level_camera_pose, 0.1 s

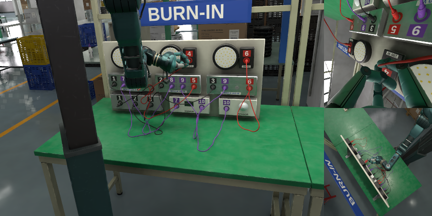R 102 354 1393, 84 24 49, -44 -24 87, 12, tips 0 30 106, 6 3 146, -6 3 146. Base. Camera 676, -3 39 92, 100 7 0
R526588598584524549456476587012t500500500i500500500m500500500 B500500500

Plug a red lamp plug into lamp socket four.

R526588599584524549456476587023i481489485m518489483
